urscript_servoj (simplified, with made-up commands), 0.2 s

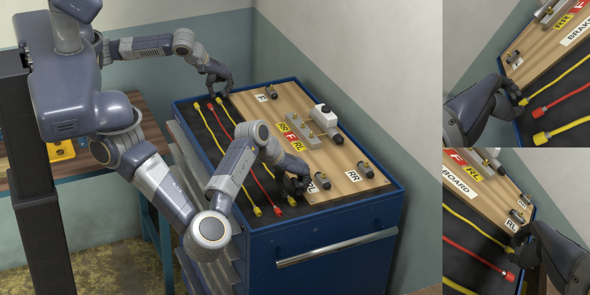R joints 57 65 -81 106 38 -80 40, 522 -238 40, 0 -11 -99, 100 2 0, 21, tips 15 29 125, 24 65 125, 6 65 126, -10 40 66, -21 39 59. L joints 68 67 -83 104 45 -72 30, 520 308 39, 1 11 -99, -100 3 0, 21, tips 15 -29 125, 24 -65 125, 6 -64 125, -10 -40 66, -22 -39 59. Torso joints 637. Base. Camera -105 -1406 1124, 28 76 -58, 94 -35 -1
right: servoj([0.9905, 1.1262, -1.4165, 1.8476, 0.6685, -1.4007, 0.6933])
right: rq_move(199)
right: set_thumb([0.015, 0.029, 0.125])
right: set_index([0.024, 0.065, 0.125])
right: set_middle([0.006, 0.065, 0.126])
right: set_ring([-0.010, 0.040, 0.066])
right: set_little([-0.021, 0.039, 0.059])
left: servoj([1.1889, 1.1709, -1.4435, 1.8067, 0.7936, -1.2579, 0.5151])
left: rq_move(200)
left: set_thumb([0.015, -0.029, 0.125])
left: set_index([0.024, -0.065, 0.125])
left: set_middle([0.006, -0.064, 0.125])
left: set_ring([-0.010, -0.040, 0.066])
left: set_little([-0.022, -0.039, 0.059])
set_torso([0.637])
set_base([0.000, 0.000, 0.0000])

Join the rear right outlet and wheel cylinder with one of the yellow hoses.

right: servoj([0.9884, 1.1167, -1.4251, 1.8467, 0.6558, -1.3966, 0.6982])
right: set_thumb([0.015, 0.029, 0.124])
right: set_index([0.023, 0.065, 0.126])
right: set_ring([-0.010, 0.041, 0.066])
right: set_little([-0.021, 0.039, 0.060])
left: servoj([1.1835, 1.1650, -1.4508, 1.8071, 0.7781, -1.2605, 0.5262])
left: set_thumb([0.015, -0.029, 0.124])
left: set_index([0.023, -0.065, 0.126])
left: set_middle([0.006, -0.064, 0.126])
left: set_little([-0.021, -0.039, 0.060])
